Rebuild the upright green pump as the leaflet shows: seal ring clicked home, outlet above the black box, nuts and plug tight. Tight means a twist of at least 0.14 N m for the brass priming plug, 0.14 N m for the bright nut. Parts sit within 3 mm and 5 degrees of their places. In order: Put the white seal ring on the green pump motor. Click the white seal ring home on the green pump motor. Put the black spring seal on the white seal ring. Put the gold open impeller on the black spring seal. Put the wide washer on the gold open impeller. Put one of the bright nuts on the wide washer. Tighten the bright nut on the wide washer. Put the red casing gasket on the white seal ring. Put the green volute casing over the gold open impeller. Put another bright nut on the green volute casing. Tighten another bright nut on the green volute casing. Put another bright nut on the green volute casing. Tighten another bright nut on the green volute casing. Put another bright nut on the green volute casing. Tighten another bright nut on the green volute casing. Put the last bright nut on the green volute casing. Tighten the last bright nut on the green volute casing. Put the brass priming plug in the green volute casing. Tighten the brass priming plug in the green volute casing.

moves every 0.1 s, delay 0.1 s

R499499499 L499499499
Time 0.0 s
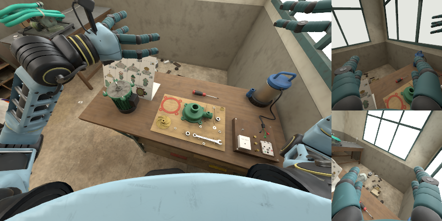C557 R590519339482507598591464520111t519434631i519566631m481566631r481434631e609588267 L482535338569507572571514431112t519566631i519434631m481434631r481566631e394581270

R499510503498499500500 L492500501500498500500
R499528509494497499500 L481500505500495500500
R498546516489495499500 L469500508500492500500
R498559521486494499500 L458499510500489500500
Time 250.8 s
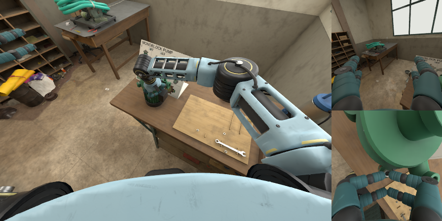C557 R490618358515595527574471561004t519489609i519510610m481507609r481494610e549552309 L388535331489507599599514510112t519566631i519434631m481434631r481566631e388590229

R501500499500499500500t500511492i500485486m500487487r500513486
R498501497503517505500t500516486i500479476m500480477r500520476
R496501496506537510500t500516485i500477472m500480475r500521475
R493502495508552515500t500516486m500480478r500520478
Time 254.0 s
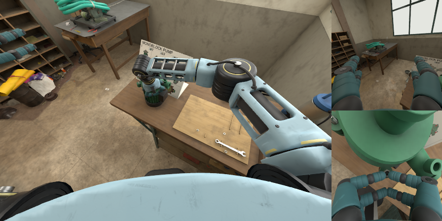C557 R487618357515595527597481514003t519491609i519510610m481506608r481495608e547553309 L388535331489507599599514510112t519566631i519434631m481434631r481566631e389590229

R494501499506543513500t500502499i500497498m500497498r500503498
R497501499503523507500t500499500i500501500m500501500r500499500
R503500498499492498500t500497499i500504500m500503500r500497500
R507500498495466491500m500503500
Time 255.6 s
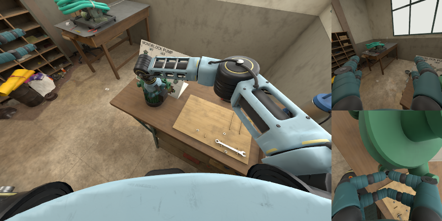C557 R489618357515595527580473553002t519491608i519510610m481505607r481496607e549552309 L388535331489507599599514510112t519566631i519434631m481434631r481566631e388590229

R491501498509562518500
R491501499509559517500t500512490i500480480m500484484r500516484
R494501500507544513500t500504496i500492494m500494495r500506495
R498501500504522507500t500499499i500501500m500501500r500499500
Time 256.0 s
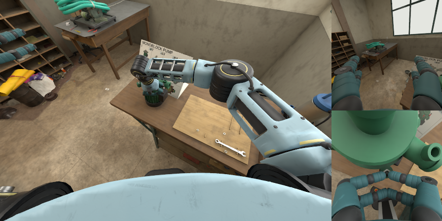C557 R486619357515595527598489484002t519491608i519510609m481505607r481496607e545554308 L388535331489507599599514510112t519566631i519434631m481434631r481566631e389590229

R503500499499492499500t500497500i500503501m500503500r500497500
R507499498495466491500t500498500
R509499499492449486500t500499500i500503501
R510498499491441483500
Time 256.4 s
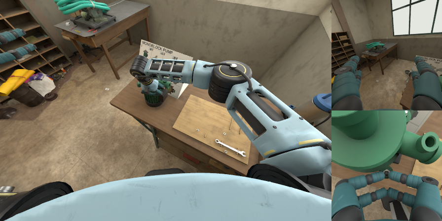C557 R486619357514595527598489485006t519489608i519511609m481508608r481493607e546554308 L388535331489507599599514510112t519566631i519434631m481434631r481566631e389590229

R511497501491438482500m500502500r500498500
R511497503491441483500t500504501i500494499m500497502r500503502
R508497502493457488500i500494499
Rt500504501
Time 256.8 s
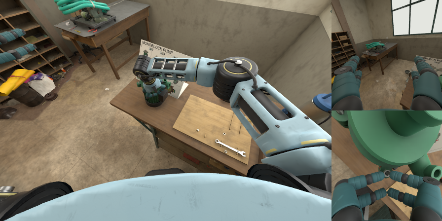C557 R489618357515595527584474548006t519489608i519512610m481509608r481492607e549552309 L388535331489507599599514510112t519566631i519434631m481434631r481566631e389590229

R503499500498489497500t500502498i500494495m500496497r500503497
R502500500500499500500t500508492i500484485m500487487r500513487
R499501498503517505500t500513486i500478474m500480477r500519477
R496502496506537511500t500515485i500476471m500480476r500520476
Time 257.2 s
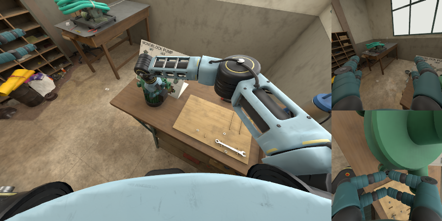C557 R490618358514595527570471565003t519491608i519510610m481506608r481495608e550551309 L388535331489507599599514510112t519566631i519434631m481434631r481566631e389590229

R493502495508552515500i500476472m500480478r500520478
R492502496509559517500t500515486r500519479
R491502498509562518500e489511497
R491501499509560517500t500512490i500480480m500484485r500516486e488512496
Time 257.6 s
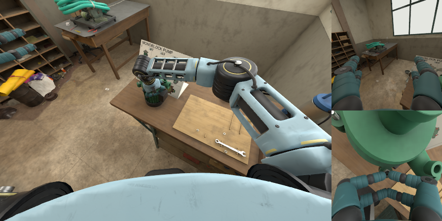C557 R487618357515595527597480516002t519491608i519510610m481505607r481496606e547553309 L388535331489507599599514510112t519566631i519434631m481434631r481566631e389590229

R494501500506544513500t500505497i500492495m500494496r500506496
R498501500503522507500t500499499i500501500m500501500r500499500
R503500499499492498500t500497499i500503500m500503499r500497499
R507500498495466491500m500502499r500498499
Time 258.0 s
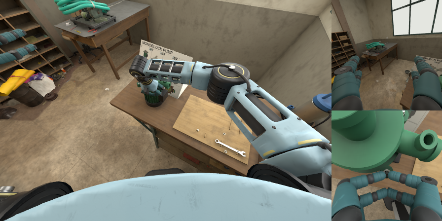C557 R485619357515595527596493472003t519490608i519510609m481507608r481494607e545555308 L388535331489507599599514510112t519566631i519434631m481434631r481566631e389590229

R510499499493449486500t500499500i500503501
R511498500491441484500m500502500r500498500
R511497501491438483500t500500501m500503501r500497501
R510496503491441483500t500499501i500495499m500497502r500503502
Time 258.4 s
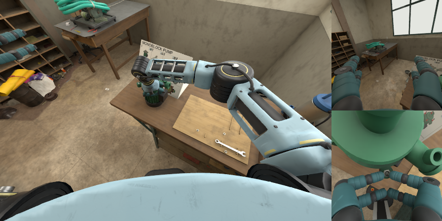C557 R488619357515595527597481516007t519488608i519512609m481508607r481492607e548554308 L388535331489507599599514510112t519566631i519434631m481434631r481566631e389590229

R507497502493457488500t500499501m500497502r500503502
R505498501496475493500i500495500
Rt500501499i500498498m500499499r500501499
R501499499500499500500t500507495i500490491m500491491r500509492
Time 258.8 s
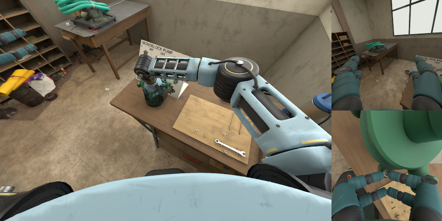C557 R490618358514595527571471564005t519488609i519510610m481507609r481493609e550552309 L388535331489507599599514510112t519566631i519434631m481434631r481566631e389590228

R498501497503518505500t500512490i500482482m500483482r500516483
R495501495506537510500t500514487i500477474m500479476r500520477
R493501495508552515500m500480479r500519479
R491501496509559517500t500514488r500519480
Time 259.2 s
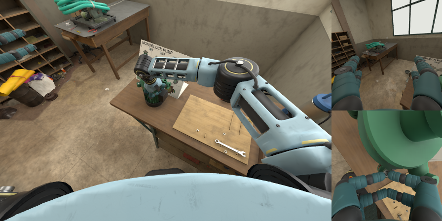C557 R489619357515595527584474547002t519490606i519509609m481505606r481496606e548553309 L388535331489507599599514510112t519566631i519434631m481434631r481566631e389590229

R490501497509562518500
R490501499509560517500t500511491i500481481m500484485r500515486
R493501500507544513500t500504497i500492495m500494496r500506496
R496500500504526508500t500499499i500501500m500501500r500499500
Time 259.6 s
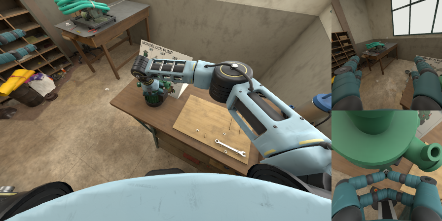C557 R486619357515595527599487491003t519490607i519509609m481505606r481496606e546555308 L388535331489507599599514510112t519566631i519434631m481434631r481566631e389590229

Ri500502500m500501499r500498499
Rt500499499m500501499r500499499
Rt500501500m500500499
hold
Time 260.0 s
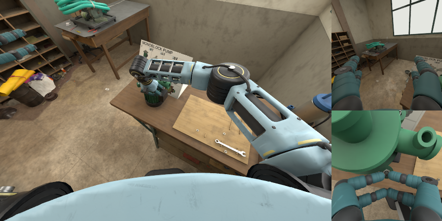C557 R485619357514595527595494469005t519489606i519510609m481507607r481493606e545555308 L388535331489507599599514510112t519566631i519434631m481434631r481566631e389590229

Ri500501501
hold
R502500499500497499500
R504500498498481494500
R508499498495462489500
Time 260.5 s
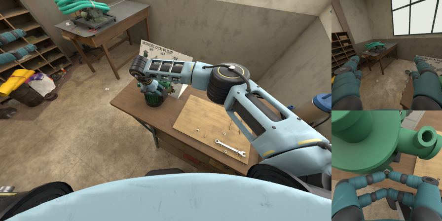C557 R485619357514595527595494469004t519490606i519511609m481507607r481493606e545555308 L388535331489507599599514510112t519566631i519434631m481434631r481566631e389590229

R510498499492448485500
R511498500491441484500
R511497502490438483500
R510497503491441484500t500498503i500495500m500497502r500502503
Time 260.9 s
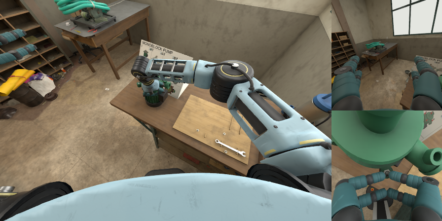C557 R488619357515595527595479524005t519490607i519511609m481507607r481493606e548553309 L388535331489507599599514510112t519566631i519434631m481434631r481566631e389590229

R508498502494457488500
R505498501496475493500t500498502i500497500r500503502
Rt500506495i500491492m500492493r500508493
R501500499500499499500t500512490i500482482m500484483r500516483
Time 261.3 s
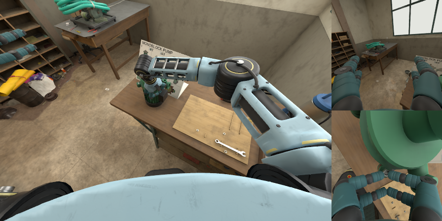C557 R490618358514595527572471563005t519488609i519509610m481506610r481493610e549552309 L388535331489507599599514510112t519566631i519434631m481434631r481566631e388590229

R498501497503518505500t500515485i500477472m500479473r500520474
R495501496506537510500t500514487i500477473m500480476r500519477
R493502495508552515500t500515488m500480478r500519479
R491502496509559517500i500477472
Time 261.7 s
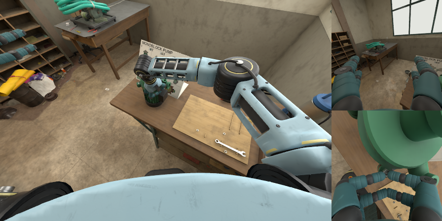C557 R489619357515595527584473547002t519490607i519509610m481505607r481496606e548553309 L388535331489507599599514510112t519566631i519434631m481434631r481566631e389590229

R490502497509562518500
R490502499509560518500t500512491i500480480m500484484r500515485
R493501500507544513500t500504497i500492495m500494496r500506496
R496501500503523507500t500499499i500501500m500501500r500499500
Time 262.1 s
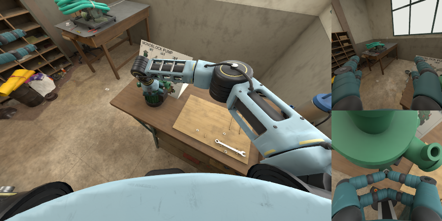C557 R486619357515595527599487491002t519490608i519509609m481505607r481496606e546554308 L388535331489507599599514510112t519566631i519434631m481434631r481566631e389590229

R502500499499492498500t500498499i500503501m500502500r500498500
R506500499495467491500i500503500
R510499499492449486500t500501500
R511498500491441484500m500500499r500500499
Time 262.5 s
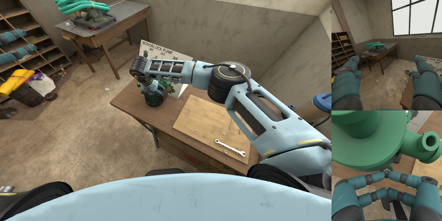C557 R486619357515595527599487492006t519488607i519511609m481507608r481493607e547554308 L388535331489507599599514510112t519566631i519434631m481434631r481566631e389590229

R511497502491438483500t500501500
R511497503491441483500t500503502i500495500m500497501r500503502
R508497502493457487500t500503502m500497502
R505498501496475493500t500498502i500495500
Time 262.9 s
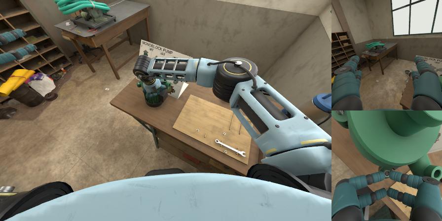C557 R489619357514595527584474548004t519490608i519511609m481507608r481493607e549552309 L388535331489507599599514510112t519566631i519434631m481434631r481566631e389590229

Rt500505496i500489491m500492493r500507494
R502501500500499500500t500511489i500481480m500484482r500516483
R499501497503518505500t500515484i500477471m500479473r500521474
R496502496506537510500t500515485m500480476r500519477
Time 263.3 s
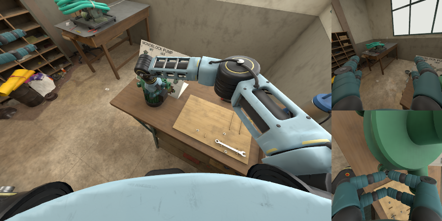C557 R490618358514595527571471564002t519491608i519510610m481505607r481495607e549551309 L388535331489507599599514510112t519566631i519434631m481434631r481566631e389590229

R493502495508552515500t500516485i500476471r500520478
R492502496509559517500m500480478r500520479
R491502498509562518500
R491502499509560518500t500513489i500480479m500484484r500516485
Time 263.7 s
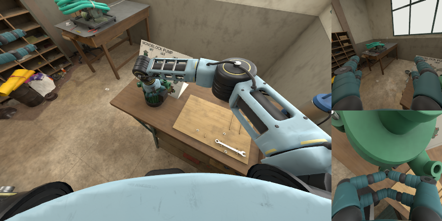C557 R488619357515595527597480516002t519491608i519510610m481505607r481496606e547553309 L388535331489507599599514510112t519566631i519434631m481434631r481566631e389590229

R494502500507544513500t500505496i500492494m500494495r500506495
R497501500503522507500t500499499i500501500m500501500r500499500
R502501499499492499500t500497499i500504501m500503500r500497500
R507500498495466491500
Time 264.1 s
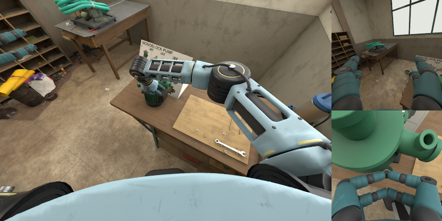C557 R485619357515595527596493472003t519490608i519509609m481506608r481494607e545554308 L388535331489507599599514510112t519566631i519434631m481434631r481566631e389590229

R510499499492449486500t500499500m500501499r500499499
R511498500491441484500t500501500
R511497501490438483500
R510497503491441483500t500504502i500494499m500497502r500503503
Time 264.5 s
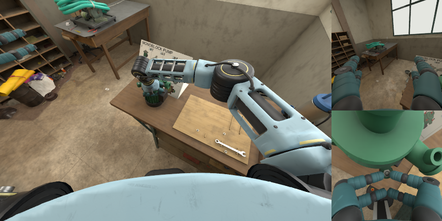C557 R487619357515595527597481516008t519488608i519513610m481508607r481492607e547553308 L388535331489507599599514510112t519566631i519434631m481434631r481566631e389590229

R507497502493457488500t500499501
R505498502496475493500t500498501i500499499m500497502r500503502
Rt500502498i500495496m500497497r500503497
R501500499500499500500t500504498i500495495m500496496
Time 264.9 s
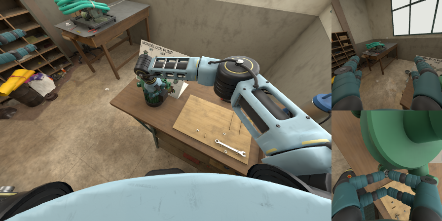C557 R490618358514595527571471564005t519488609i519510610m481507610r481494610e549551309 L388535331489507599599514510112t519566631i519434631m481434631r481566631e389590229

R498500497503518505500t500505498i500494496r500504496
R496501495506537510500i500493495m500495496r500504496
R493502495508552515500t500504498i500492494m500495496r500505496
R492502496509559517500t500504498i500491494m500494496r500506496
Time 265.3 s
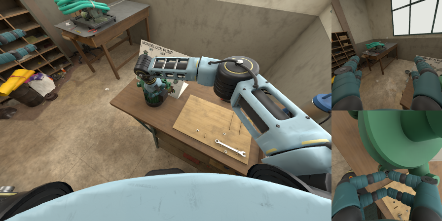C557 R489619357515595527584474547003t519491608i519510610m481506608r481494608e548552309 L388535331489507599599514510112t519566631i519434631m481434631r481566631e389590229

R491502497509561518500t500505497i500491493m500494495r500506496e491512497
R491501499509559517500t500504498i500493495m500495497r500505497
R494501500507544512500t500501499i500497498m500498499r500501499
R497501500504526507500t500499499i500501500m500501500r500499500
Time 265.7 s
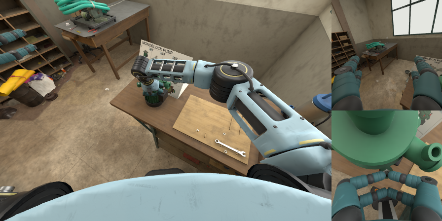C557 R486619357514595527599488491003t519490609i519510609m481506608r481495608e546555308 L388535331489507599599514510112t519566631i519434631m481434631r481566631e389591229

Rt500497500i500503501m500503500r500497500
R500500499i500503501
Rt500499500i500503501
hold
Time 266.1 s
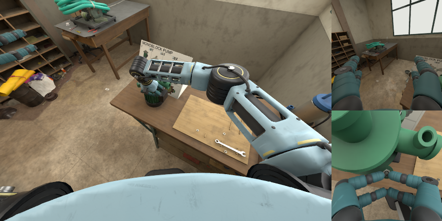C557 R485620357515595527595494468006t519488609i519511609m481508608r481492608e545556308 L388535331489507599599514510112t519566631i519434631m481434631r481566631e389591229

hold
R505499498497480495500
R508499498494461489500
R511498499492446485500
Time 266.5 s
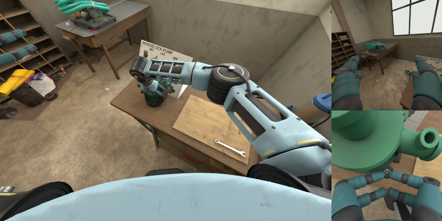C557 R486620357515595527597491478008t519488608i519513609m481509608r481491608e545556308 L388535331489507599599514510112t519566631i519434631m481434631r481566631e389591229

R511498500491441483500m500502500r500497500
R511497501491438483500t500500501i500499500m500503501r500497501
R510497503491441484500t500504501i500495500m500496501r500504501
R508497502494457488500m500496501r500504501
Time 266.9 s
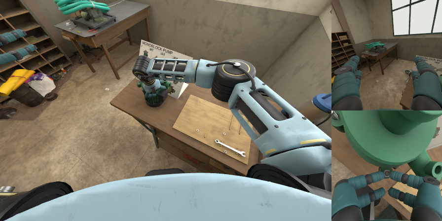C557 R489619357514595527584474548006t519489609i519512610m481510609r481490609e549553309 L388535331489507599599514510112t519566631i519434631m481434631r481566631e389591228

R505498501496475493500t500505500i500495499m500495500r500505500
Rt500503498i500494496m500496497r500504497
R502500500500499500500t500509492i500484486m500487488r500513489
R499501498503518505500t500514486i500477475m500481478r500519479
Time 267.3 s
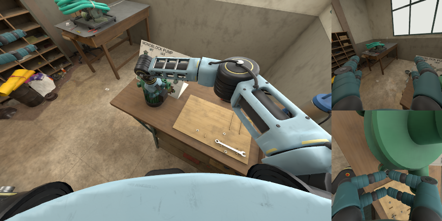C557 R490619358514595527570471565002t519492609i519511611m481506608r481494608e550552309 L388535331489507599599514510112t519566631i519434631m481434631r481566631e389591229

R496502497506537511500t500515484i500476470m500480476r500520476
R494502496508552515500t500516484i500475470m500480477r500520478
R492502497508559517500t500516485m500480478
R491502498509562518500
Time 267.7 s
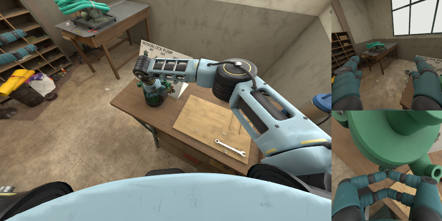C557 R488619357514595527592477533002t519492608i519510610m481505607r481496606e549553309 L388535331489507599599514510112t519566631i519434631m481434631r481566631e389591229

R492502500509560517500t500513489i500479479m500484485r500516485
R494501500507544513500t500505496i500492494m500494495r500506495
R498501500503523507500t500499499i500501500m500501500r500499500
R503501499499492499500t500497500i500504501m500503500r500497500
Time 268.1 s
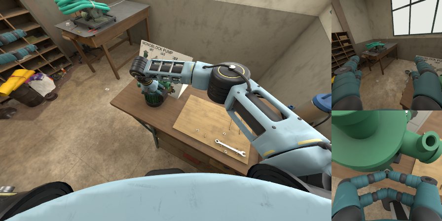C557 R485619357515595527596493473003t519491609i519510609m481506607r481495607e545555308 L388535331489507599599514510112t519566631i519434631m481434631r481566631e389591229

R507500498495466491500t500497499i500504501
R510499499492449486500
R511498500491441483500t500499500
R511497502491439483500
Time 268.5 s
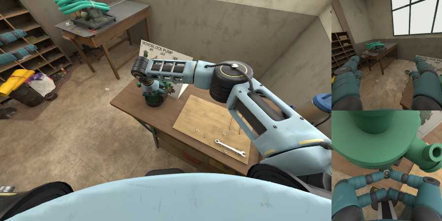C557 R487620357515595527598483508009t519488608i519513610m481508607r481492607e547554308 L388535331489507599599514510112t519566631i519434631m481434631r481566631e389591228

R510496503491441483500t500504501i500494499m500497502r500503502
R507497502493457488500
R505498501496475493500t500499501i500494499m500496502r500503502
R503499500t500500499i500498498m500500499r500499500
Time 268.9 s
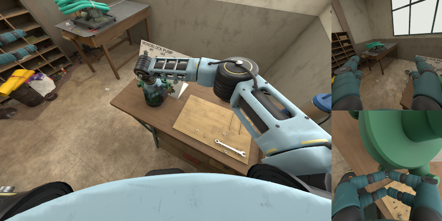C557 R490619358515595527572471563004t519490609i519510611m481507610r481494609e549552309 L388535331489507599599514510112t519566631i519434631m481434631r481566631e389591229

R502500499500499500500t500507494i500489490m500490491r500509491
R499501497503518505500t500514488i500481481m500482481r500518481
R496501495506537510500t500516485i500477473m500478475r500522475
R493502495508552515500m500480477r500520478
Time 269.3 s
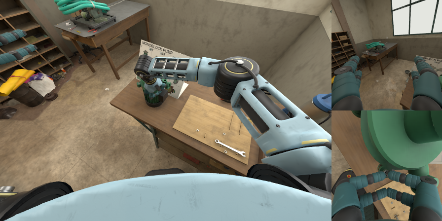C557 R489619357515595527580473553002t519491608i519510610m481505607r481496607e549552309 L388535331489507599599514510112t519566631i519434631m481434631r481566631e389591228

R492502496509559517500t500516486i500476472r500520478
R491502497509561518500
R491501499509559517500t500513489i500480480m500484483r500516484
R493501499506544513500t500505496i500492494m500494495r500506495
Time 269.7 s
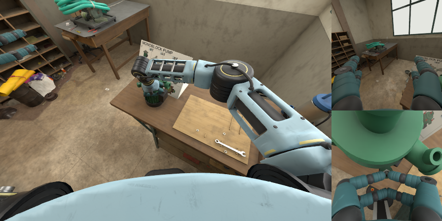C557 R486619357515595527599487491003t519490608i519509609m481505607r481496607e546554308 L388535331489507599599514510112t519566631i519434631m481434631r481566631e389591229

R497501499504523507500t500499499i500501500m500501500r500499500
R502500499499492499500t500497500i500503501m500503500r500497500
R506500498495466491500
R510499499492448486500t500499500i500503501
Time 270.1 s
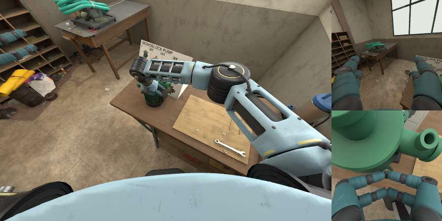C557 R486620357515595527598489484006t519488608i519511609m481508608r481493607e546554308 L388535331489507599599514510112t519566631i519434631m481434631r481566631e389591229

R511498500491441483500t500501500
R511497502491438483500
R511497503491441483500t500504501i500500499m500496501r500503502
R508497502493457488500t500504501i500499499
